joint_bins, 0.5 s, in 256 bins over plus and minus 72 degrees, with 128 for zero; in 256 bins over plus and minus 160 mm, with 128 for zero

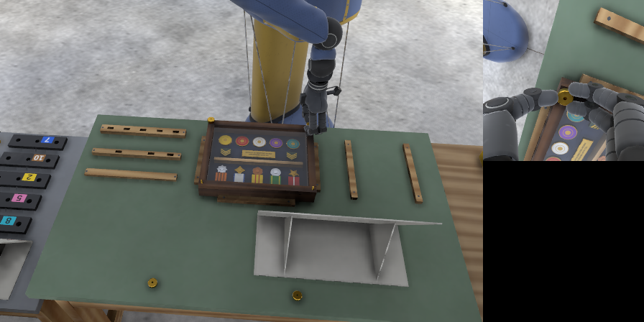R joints -31 120 19 132 -61 9 171, 524 -449 60, -1 1 -100, 92 -40 -1, 13, tips 0 -19 158, 15 16 159, -15 16 159. Torso joints 631. Base. Camera 1185 -1227 1094, -50 38 -78, 59 81 1

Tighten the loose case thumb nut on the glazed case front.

128 129 127 128 129 128 109 28 128 122 131 128 131 128 128 132 130 128 128 128 128
